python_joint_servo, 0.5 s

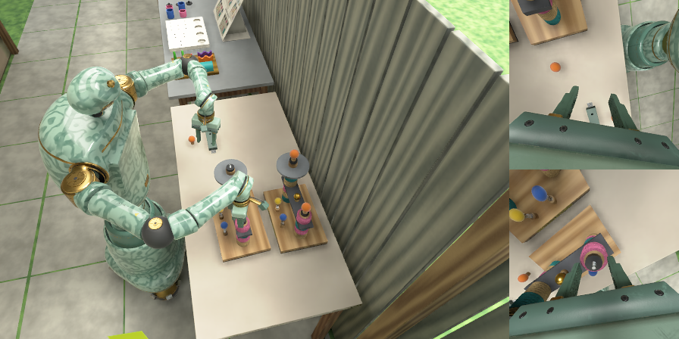R joints 102 35 -97 81 126 -105 85, 569 -218 208, 0 -1 -100, -12 -99 1, 48. L joints 94 45 -82 120 132 -110 8, 402 150 228, -9 -12 -99, -97 21 6, 56. Torso joints 303. Base. Camera 625 -856 1309, -1 62 -79, 100 2 0
right.servo_j([1.782, 0.617, -1.684, 1.407, 2.200, -1.825, 1.480])
right.gripper.move(0.048)
left.servo_j([1.640, 0.789, -1.434, 2.090, 2.296, -1.922, 0.142])
left.gripper.move(0.056)
torso.move(0.303)
base.move(0.000, 0.000, 0.000)

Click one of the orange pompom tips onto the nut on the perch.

right.servo_j([1.865, 0.611, -1.684, 1.397, 2.301, -1.908, 1.515])
left.servo_j([1.496, 0.970, -1.378, 2.196, 2.257, -1.922, -0.193])
